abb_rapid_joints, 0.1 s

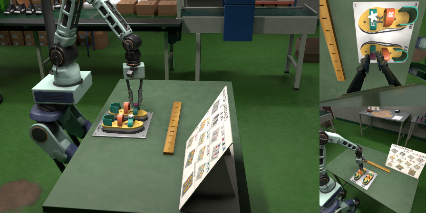R joints 21 16 3 123 -2 40 -121, 398 -119 915, 0 0 -100, -97 -26 0, 23. Torso joints 327. Base. Camera 719 -1611 1616, -12 89 -43, 99 13 -3
MoveAbsJ [20.6,16.3,3.1,123.2,-1.6,40.4,-121.5], vmax, fine, tool0;
g_MoveTo 22.7;
Set_torso [327.2];
Set_base [0.0,0.0,0.0];

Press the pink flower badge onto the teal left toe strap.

MoveAbsJ [20.6,15.6,3.2,123.2,-1.5,41.1,-121.5], vmax, fine, tool0;
g_MoveTo 13.0;
